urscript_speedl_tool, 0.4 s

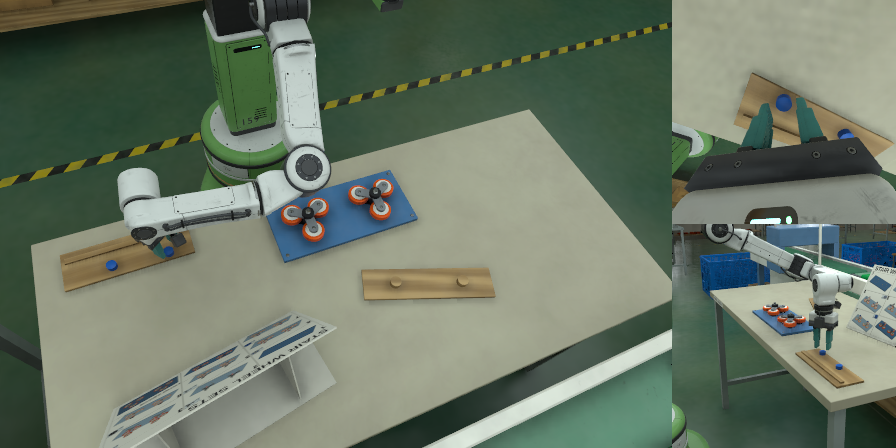R -325 996 532, 0 100 0, -49 0 -87, 35. Base. Camera 1041, 7 85 52, 100 -8 0

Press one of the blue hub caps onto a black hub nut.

speedl(in_tool([-0.001, -0.002, 0.048, 0.00, 0.00, 0.00]), a=5)
rq_move(255)
set_base([0.000, 0.000, 0.000])
